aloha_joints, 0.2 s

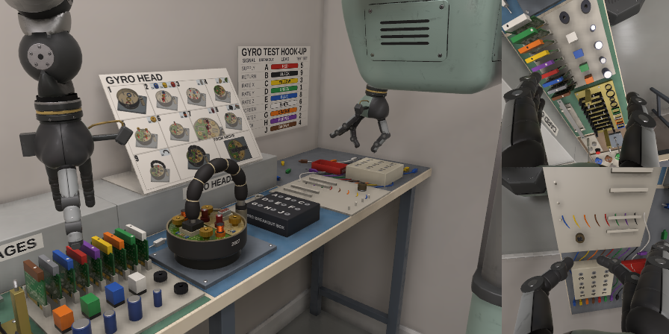R joints 103 97 -122 119 -67 -13 109, 350 -490 149, 12 0 -99, 99 0 12, 35, tips 0 -28 145, 23 99 132, 0 25 146, -23 99 132. L joints 108 67 -125 115 -70 -1 107, 433 369 183, 0 -2 -100, -88 48 -1, 126, tips 0 75 145, 23 -73 147, 0 -74 147, -23 -74 147. Torso joints 843. Base. Camera -135 651 427, 60 -75 -28, -78 -63 0
[1.886, 1.166, -2.187, 2.013, -1.214, -0.014, 1.871, 1.00, 0.000, 0.075, 0.145, 0.023, -0.073, 0.147, 0.000, -0.074, 0.147, -0.023, -0.074, 0.147, 1.802, 1.697, -2.126, 2.073, -1.178, -0.226, 1.904, 0.28, 0.000, -0.028, 0.145, 0.023, 0.099, 0.132, 0.000, 0.025, 0.146, -0.023, 0.099, 0.132, 0.843, 0.000, 0.000, 0.000]

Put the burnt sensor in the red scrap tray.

[1.886, 1.166, -2.187, 2.012, -1.213, -0.014, 1.871, 1.00, 0.000, 0.075, 0.146, 0.023, -0.073, 0.147, 0.000, -0.074, 0.147, -0.023, -0.073, 0.147, 1.718, 1.645, -2.203, 2.012, -1.005, -0.255, 1.864, 0.28, 0.000, -0.028, 0.145, 0.023, 0.103, 0.128, 0.000, 0.026, 0.146, -0.023, 0.103, 0.129, 0.843, 0.000, 0.000, 0.000]
